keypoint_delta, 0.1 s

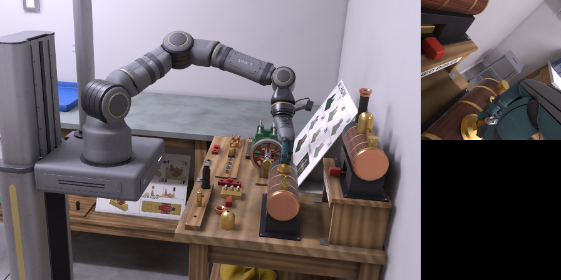R 219 479 1182, 1 100 1, -6 1 -100, 3, tips 10 29 104, 19 45 106, 4 44 104. Base. Camera 636, 1 34 94, 100 -4 0

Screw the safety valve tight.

R500500501510501492489500509t508517494i498487495m500495498 B500500500
